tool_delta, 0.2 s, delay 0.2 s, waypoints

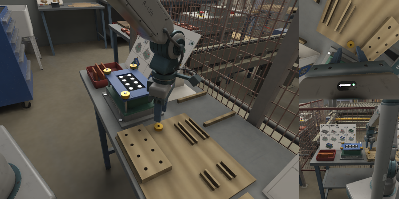R 47 359 442, -1 100 0, -37 0 -93, 46. Base. Camera 427, 2 57 82, 100 -3 0

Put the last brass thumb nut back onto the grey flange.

R502501527501500480500 B500500500
